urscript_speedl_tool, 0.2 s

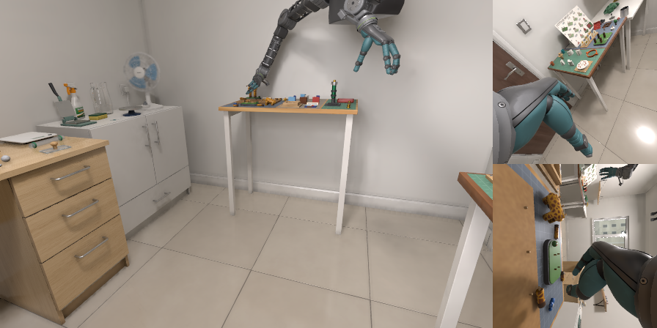R 7 166 1829, -73 65 -23, 19 -13 -97, 12, tips 15 28 124, 15 66 125, 6 44 74, -10 40 66. L 411 24 926, -8 100 1, -58 -6 81, 96, tips 15 12 123, 21 -106 124, 4 -106 125, -13 -107 122. Base. Camera 1063, -1 34 94, 100 3 0

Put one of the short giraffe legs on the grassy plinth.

speedl(in_tool([0.010, -0.128, 0.028, 0.77, 0.11, 0.30]), a=5) # right
rq_move(222) # right
set_thumb([0.000, 0.000, 0.000]) # right
set_index([0.000, 0.000, 0.000]) # right
set_middle([0.000, 0.000, 0.000]) # right
set_ring([0.000, 0.000, 0.000]) # right
speedl(in_tool([0.000, 0.000, 0.000, 0.00, 0.00, 0.00]), a=5) # left
rq_move(0) # left
set_thumb([0.000, 0.000, 0.000]) # left
set_index([0.000, 0.000, 0.000]) # left
set_middle([0.000, 0.000, 0.000]) # left
set_ring([0.000, 0.000, 0.000]) # left
set_base([0.000, 0.000, 0.00])
